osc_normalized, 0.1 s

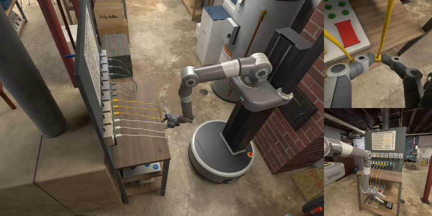R 548 -218 537, 58 -45 -67, -57 -82 6, 10, tips 0 -19 175, 30 123 158, 0 15 177, -30 123 158. Base. Camera 893 679 1919, -23 -59 -77, -95 32 3

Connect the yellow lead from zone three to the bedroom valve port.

[0.000, 0.000, 0.000, 0.000, 0.000, 0.000, 1.00, 0.000, 0.014, -0.008, 0.000, -0.012, 0.005, 0.000, -0.027, -0.017, 0.000, -0.007, 0.006, 0.000, 0.000, 0.000]
